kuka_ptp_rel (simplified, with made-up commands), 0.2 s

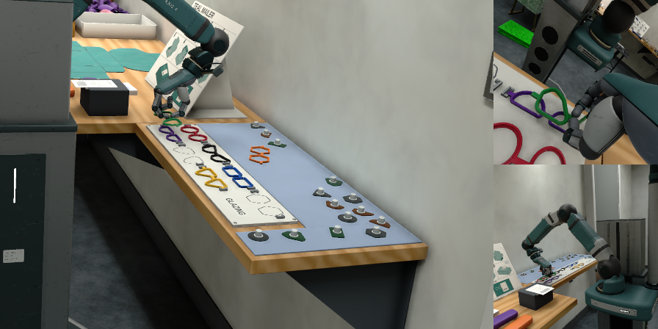R joints 87 33 92 93 -171, 60 -410 33, -10 1 -100, 8 100 0, 0, tips 17 35 106, 19 53 108, 7 45 63. Torso joints 485. Base. Camera -1915 197 653, 87 -37 -33, -36 -93 11

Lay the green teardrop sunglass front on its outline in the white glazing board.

GRIP(0.5)
SET_base({forward -47.8, left 0.0, turn_left -0.07})
